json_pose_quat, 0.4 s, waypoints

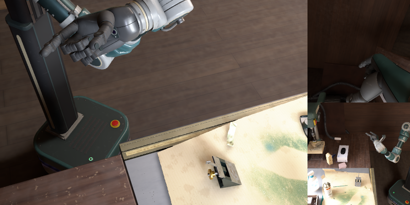R 425 -380 430, 11 -97 23, -90 -19 -39, 56, tips 15 -3 124, 15 94 127, 6 43 74, -10 40 66, -21 39 59. Camera 723 -685 810, -27 55 -79, 89 45 1
{"arm": {"position": [0.425, -0.380, 0.430], "rotation": [0.394, 0.368, -0.499, 0.678], "gripper": 0.056, "thumb": [0.015, -0.003, 0.124], "index": [0.015, 0.094, 0.127], "middle": [0.006, 0.043, 0.074], "ring": [-0.010, 0.040, 0.066], "little": [-0.021, 0.039, 0.059]}}

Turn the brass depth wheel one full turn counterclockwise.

{"arm": {"position": [0.477, -0.372, 0.363], "rotation": [0.288, 0.404, -0.299, 0.816], "gripper": 0.029, "thumb": [0.015, 0.018, 0.124], "index": [0.016, 0.078, 0.125]}}
